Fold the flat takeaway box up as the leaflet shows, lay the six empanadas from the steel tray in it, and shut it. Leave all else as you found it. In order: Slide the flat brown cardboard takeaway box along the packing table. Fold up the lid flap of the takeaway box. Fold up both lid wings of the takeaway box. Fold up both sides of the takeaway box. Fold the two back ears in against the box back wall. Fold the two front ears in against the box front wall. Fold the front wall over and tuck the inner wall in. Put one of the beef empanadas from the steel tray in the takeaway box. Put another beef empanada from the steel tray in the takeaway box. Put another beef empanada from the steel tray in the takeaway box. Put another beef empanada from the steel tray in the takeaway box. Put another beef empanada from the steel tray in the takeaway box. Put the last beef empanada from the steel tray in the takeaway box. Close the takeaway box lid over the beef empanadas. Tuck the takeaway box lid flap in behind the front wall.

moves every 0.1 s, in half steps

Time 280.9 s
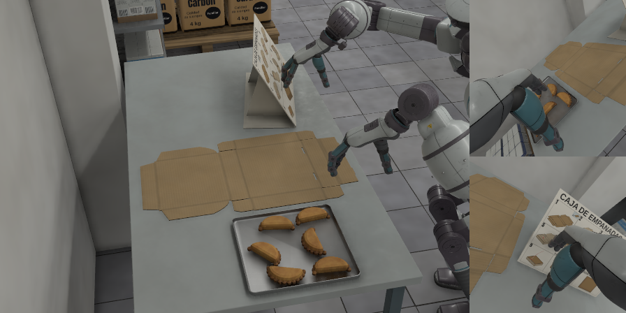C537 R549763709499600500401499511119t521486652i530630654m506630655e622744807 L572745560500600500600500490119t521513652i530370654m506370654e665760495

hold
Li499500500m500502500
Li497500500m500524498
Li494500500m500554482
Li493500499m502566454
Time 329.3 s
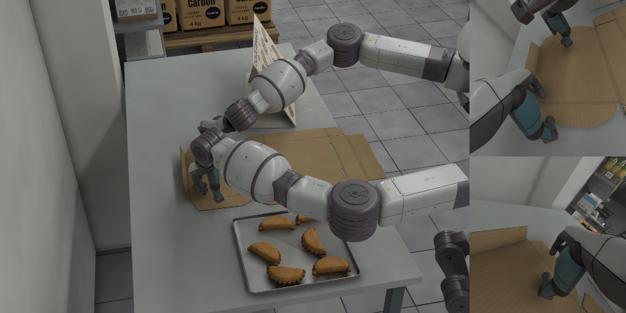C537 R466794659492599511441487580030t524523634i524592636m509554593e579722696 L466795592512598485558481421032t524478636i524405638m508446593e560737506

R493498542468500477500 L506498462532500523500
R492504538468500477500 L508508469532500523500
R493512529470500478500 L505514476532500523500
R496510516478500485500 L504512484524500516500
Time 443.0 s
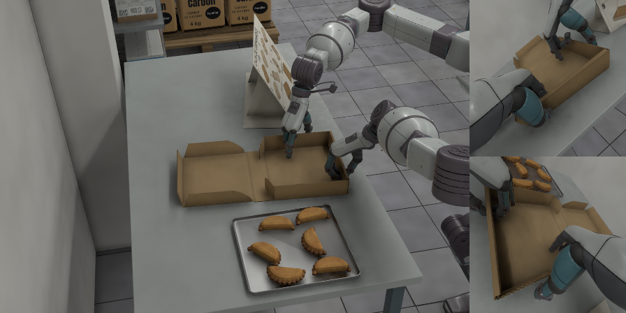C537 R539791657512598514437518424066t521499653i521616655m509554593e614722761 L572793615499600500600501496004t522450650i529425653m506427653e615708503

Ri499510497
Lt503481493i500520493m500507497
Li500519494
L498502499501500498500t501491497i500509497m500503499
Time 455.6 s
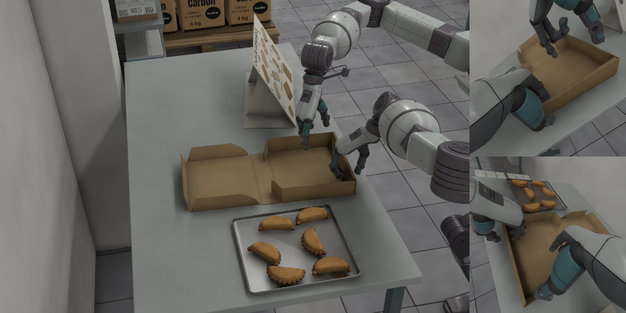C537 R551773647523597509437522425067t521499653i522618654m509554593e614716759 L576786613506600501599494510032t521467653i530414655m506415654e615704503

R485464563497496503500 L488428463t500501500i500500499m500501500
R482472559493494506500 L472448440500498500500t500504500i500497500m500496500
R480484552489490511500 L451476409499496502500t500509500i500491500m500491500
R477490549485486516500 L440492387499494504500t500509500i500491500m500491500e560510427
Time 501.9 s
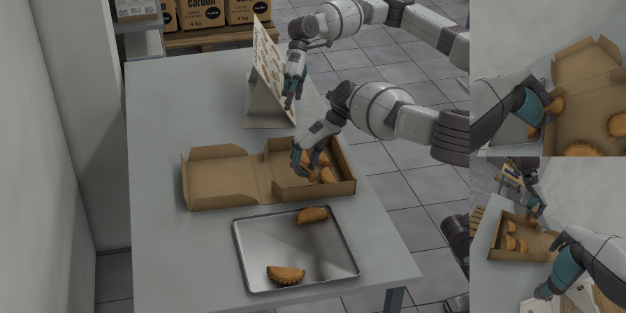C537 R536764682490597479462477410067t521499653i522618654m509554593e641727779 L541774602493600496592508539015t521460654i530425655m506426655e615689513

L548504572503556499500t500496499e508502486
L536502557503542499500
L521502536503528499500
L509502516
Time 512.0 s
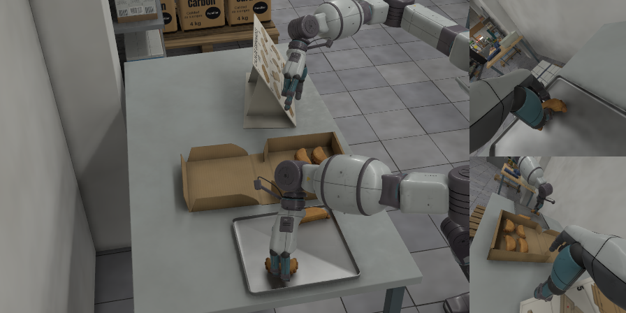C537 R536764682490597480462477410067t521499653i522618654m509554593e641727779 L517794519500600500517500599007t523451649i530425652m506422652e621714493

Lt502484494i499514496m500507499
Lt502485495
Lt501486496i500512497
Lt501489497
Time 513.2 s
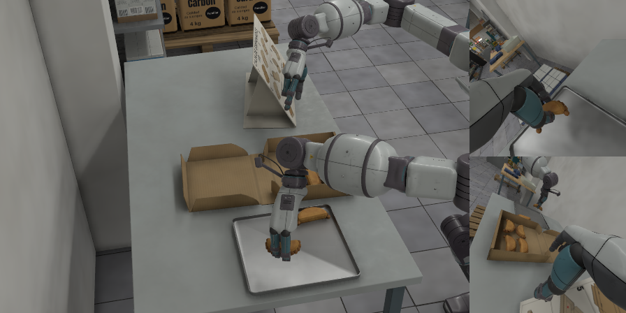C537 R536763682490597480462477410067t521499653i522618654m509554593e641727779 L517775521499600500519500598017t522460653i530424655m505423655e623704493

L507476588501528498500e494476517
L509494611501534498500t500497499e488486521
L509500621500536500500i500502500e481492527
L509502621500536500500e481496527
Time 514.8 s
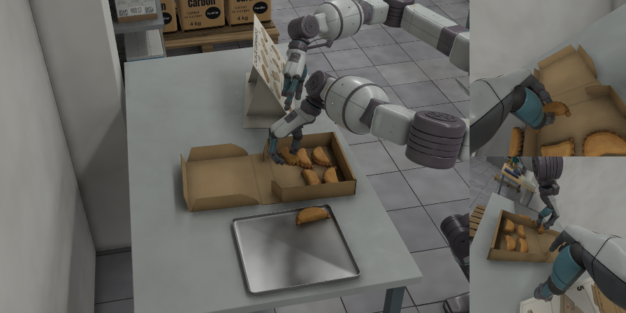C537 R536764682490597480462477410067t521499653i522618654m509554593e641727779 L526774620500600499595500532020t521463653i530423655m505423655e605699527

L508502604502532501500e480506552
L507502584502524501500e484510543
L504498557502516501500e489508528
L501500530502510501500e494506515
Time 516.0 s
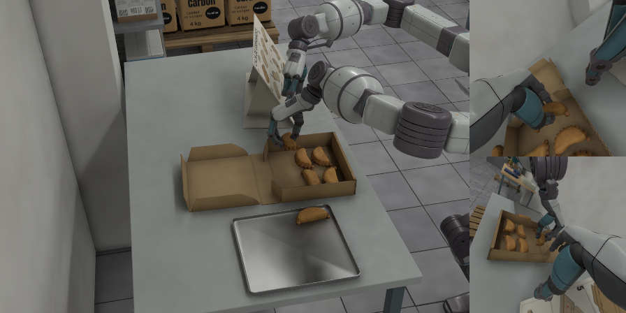C537 R536764682490597480462477410067t521499653i522618654m509554593e641728779 L527774639500600500599500512020t521463653i530423655m505423655e601700538

hold
hold
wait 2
L499532502501500498500
L499564502
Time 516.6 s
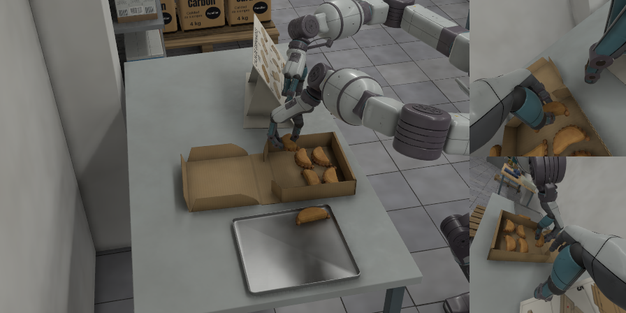C537 R536763682490597480462477410067t521499653i522618654m509554593e641728779 L527778639501600500599499512020t521463653i530423655m505423655e601702538

L500578500e489542502
L500566500e492532503
L500550500e494524504
L502542501e494524504
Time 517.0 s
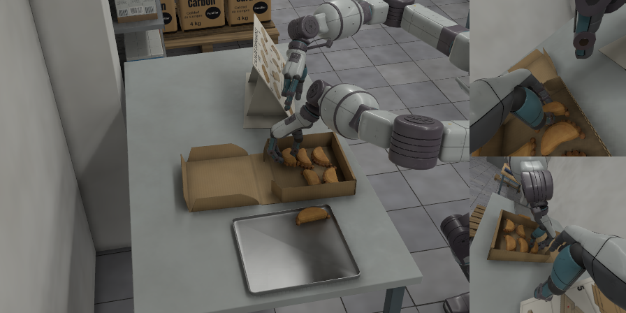C537 R536764682490597480462477410067t521499653i522618654m509554593e641727779 L527791639501600500599499512020t521463653i530423655m505423655e599709539

L497524501t500497500i500501500m500501500e498512499
L498516499t500498500i500500499m500499500
L496506499t500503499i500496499m500495499
L496502499t500498499i500500499m500500499
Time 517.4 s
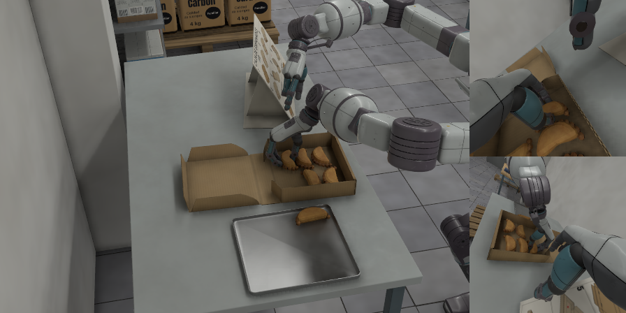C537 R536763682490597480462477410067t521499653i522618654m509554593e641728779 L527794639501600500599499512025t521465653i530420655m505419655e598711539

L496502499t500501499i499497500m501498499
L496498500i499497500m501498500
L496486500t500505500i499492500m501494500
L496468499t500501500i500496500m500497500
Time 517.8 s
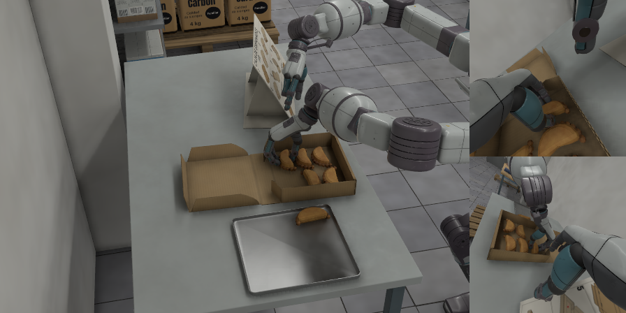C537 R536764682490597480462477410067t521499653i522618654m509554593e641728779 L526792639501600500599499512033t521468653i529415654m506415655e598711539

L498440499t500504500i500496500m500496500e508468497
L500420496t500502500i501499500m500499500e512456490
L502414477501502503500t500505500i500496500m500496500e519450473
L510432452500504504500t500507500i500494500m500493500e526458450
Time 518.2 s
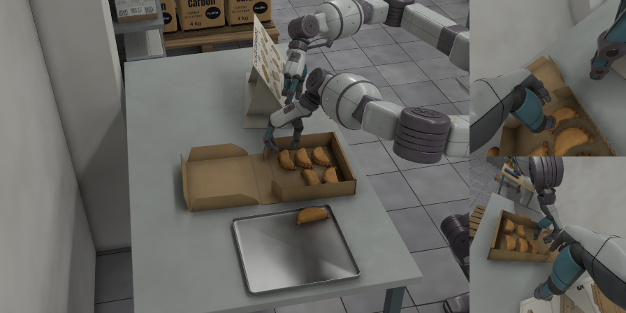C537 R536764682490597479462477410067t521499653i522618654m509554593e641727779 L526779637500600500599500512038t521471653i530413654m506413655e601703536

L516460414500506506500t500509500i500491500m500491500e536478411
L522488380500508506500t500507500e547498381
L522500363501510509500e562502365
L525504362501510509500e569508368
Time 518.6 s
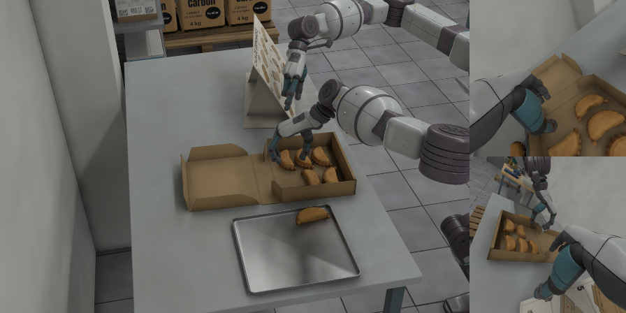C537 R536764682490597479462477410067t521499653i522618654m509554593e641727779 L530774612492600501600507505055t521479653i530404655m506404655e610700514

L526504364501510509500e579510372
L525502366499510508500e585514378
L525506373499510508500e587518390
L520504386499508508500e582514407
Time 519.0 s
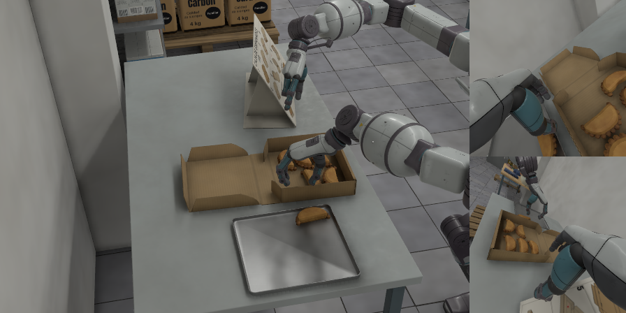C537 R536764682490597479462477410067t521499653i522618654m509554593e641727779 L535774584485599501599515498055t521480653i530404655m506404655e627703488

L514502418500506506500
L508500450
L504502478500502500500
L500502494
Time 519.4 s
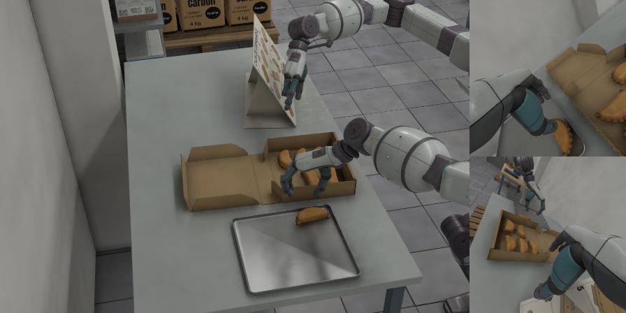C537 R536764682490597479462477410067t521499653i522618654m509554593e641727779 L536774575483599502598517495055t521480653i530404655m506404655e637706478

hold
hold
L472524511500500506500
L447548521498500510500e460530527
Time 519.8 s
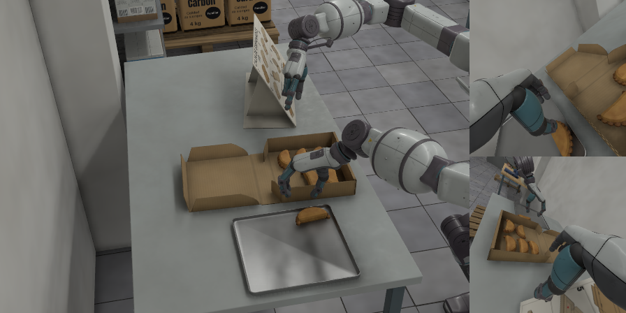C537 R536763682490597480462477410067t521499653i522618654m509554593e641727779 L533777576480598501598520495056t521480653i530404655m506404655e636707479

L454566521499500508500e460538526
L477560510e478536513
L502542494e500524494
L513522482
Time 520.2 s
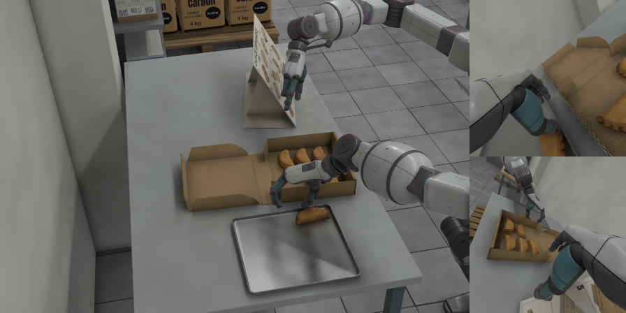C537 R536764682490597480462477410067t521499653i522618654m509554593e641727779 L529788577478598501597522495055t521480653i530404655m506404655e631714482

L518506475
L518498475
L511466483500502500500t500501500
L505438493498508499500t500498500i500502500m500502500e521460491
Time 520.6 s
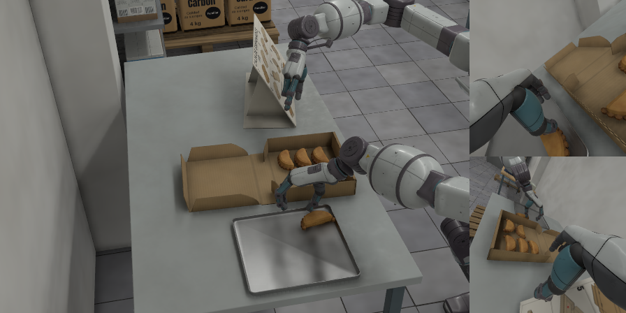C537 R536764682490597480462477410067t521499653i522618654m509554593e641727779 L532784573478597501597522494056t521480653i530404655m506404655e635714478

L508440497497522497500t500495500i500505500m500505500
L512462496496540494500
L516484491495554492500t500498500i500501500m500501500
L517490489493560489500t501490499i500506499m500503499e530460488
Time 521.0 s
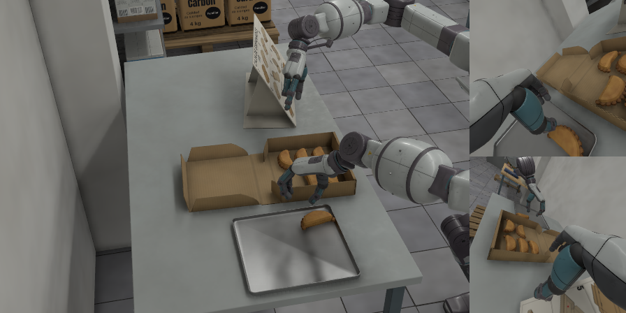C537 R536764682490597479462477410067t521499653i522618654m509554593e641727779 L535777571483598503592517464047t521475653i530408654m506408655e641707475

L516494491495556490500t500499500i500502500m500501500e520456499
L512492496497552492500t500495499i500504499m500503499
L512494496497550492500t499504501i500498501m500500501e504522491
L513496494497552492500e495566485
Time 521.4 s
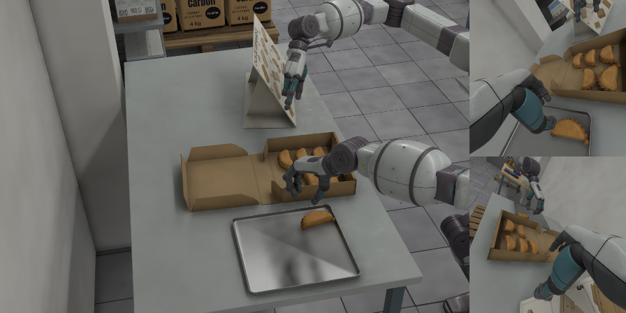C537 R536763682490597479462477410067t521499653i522618654m509554593e641727779 L538775571489599504573511432042t521472653i530411654m506410654e644703474

L514498492495554492500e486576491
L516498491495558490500t500501500e480560501
L517496496493562489500
L518494498493564489500
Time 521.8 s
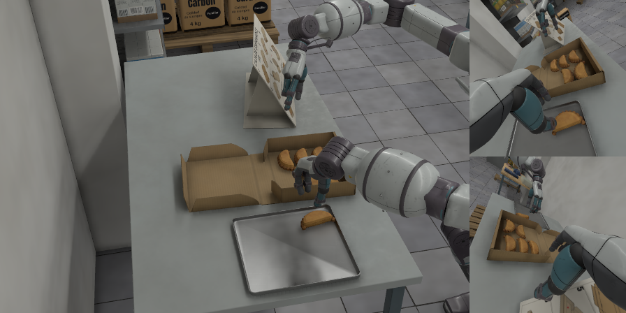C537 R536763682490597480462477410067t521499653i522618654m509554593e641727779 L542774569496600502539503408045t521474653i530409655m506410655e641715473

L516498498493560489500
L510500497497538492500e470510523
hold
hold
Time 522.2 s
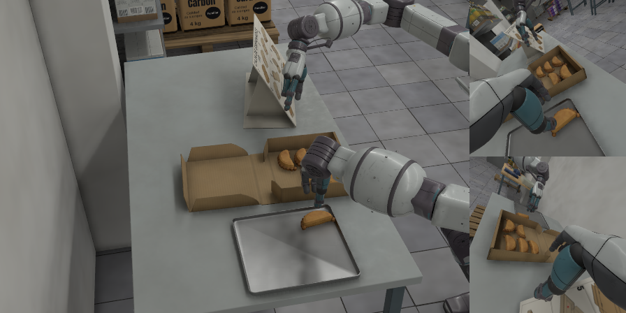C537 R536764682490597480462477410067t521499653i522618654m509554593e641727779 L544774568500600500518500402045t521474653i530409655m506410655e636718477

hold
L504528500498498499500
L508558497498496499500
L510572497500494500500e508526490
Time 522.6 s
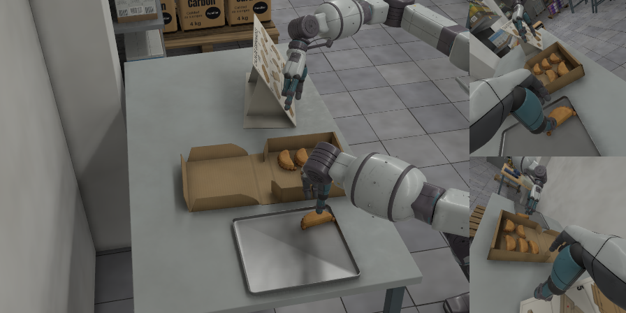C537 R536764682490597480462477410067t521499653i522618654m509554593e641727779 L545782568500600499519499402045t521474653i530409655m506410655e636721476

L508564497500494500500e507518492
L507548498
L503534499
L501528498
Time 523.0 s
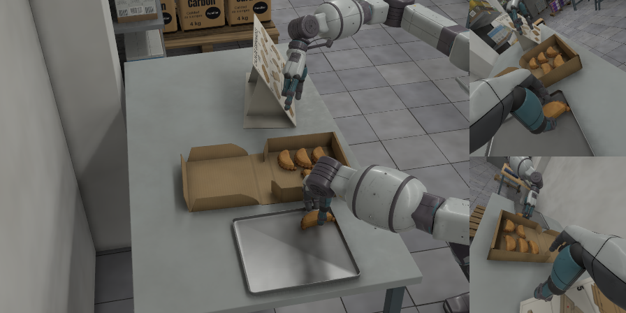C537 R536764682490597480462477410067t521499653i522618654m509554593e641727779 L546791568500600499521499402045t521474653i530409655m506410655e637724475

L501524498t500498500i500503500m500503500
L501518498t500497499i500503499m500502499
L501510498t501492499i500506499m500503499
Lt500499500i500502500m500501500
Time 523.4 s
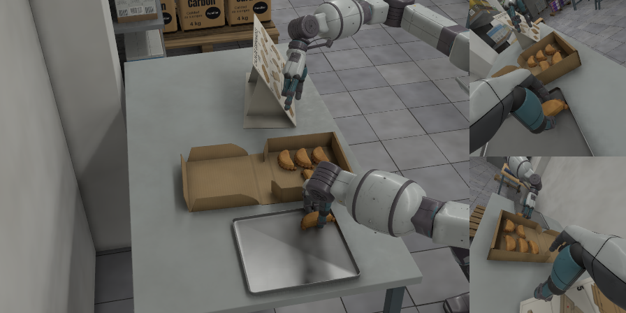C537 R536764682490597480462477410067t521499653i522618654m509554593e641727779 L546794567500600499521499402037t522470653i530413654m506412654e637726475

Lt500497500i500503500m500502500
Lt501492499i500506499m500504499
Lt502481496i500513497m500508498
Lt502473492i500519495m500510497
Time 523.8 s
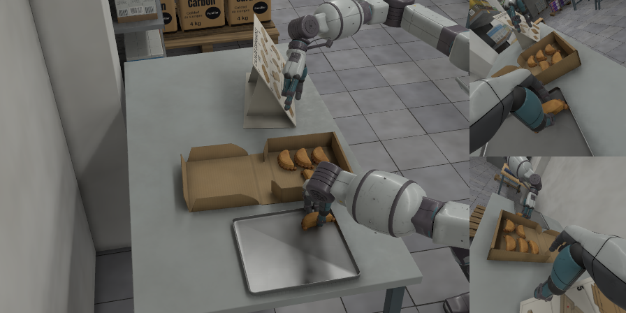C537 R536764682490597480462477410067t521499653i522618654m509554593e641727779 L546794567500600499521499402023t522461652i530420653m506417653e637727475

Lt502474491i500518495m500510497
Lt502479493i500515496m500509498
Li499513496m500508498
Lt502484495i499513496m500508498
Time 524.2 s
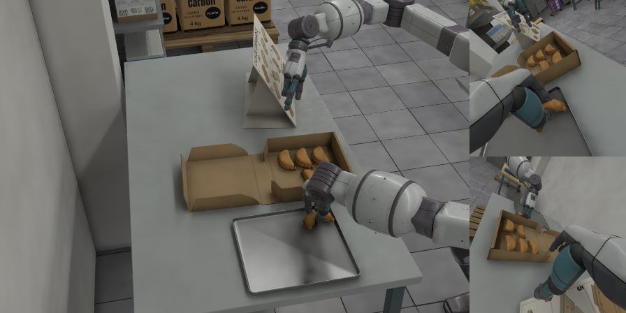C537 R536764682490597480462477410067t521499653i522618654m509554593e641727779 L546794567500600499521499402008t522452649i530426653m506422652e637727475

Lt502483494i499514495m500509498
Lt502484494
Lt502486495i500512496
Lt502489497i500510498m500506499
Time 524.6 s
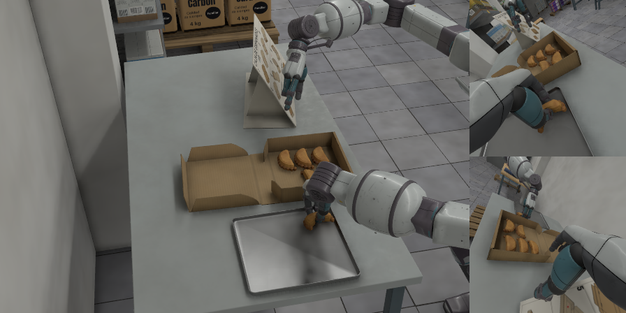C537 R536764682490597480462477410067t521499653i522618654m509554593e641727779 L546794567500600499521499402007t522452650i529427653m506425653e637727475

Lt501492498i500508498m500504499
Lt501494498i500507498m500504499
Lt500496499i500505498m500503499
Lt500498500i500503500m500503500
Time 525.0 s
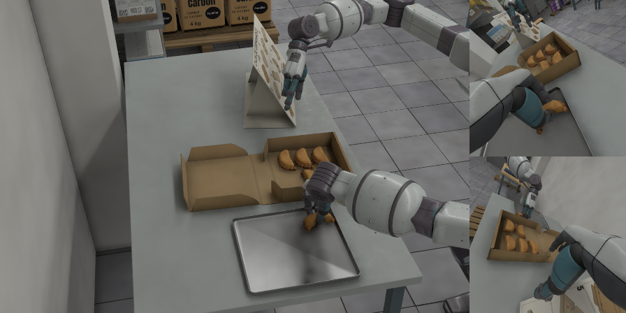C537 R536764682490597480462477410067t521499653i522618654m509554593e641727779 L546794567500600499521499402011t522457652i529426654m506424654e637727475

Lt500499500i500502500m500502500
hold
Lt500497499i500503499
Lt500497500i500502500
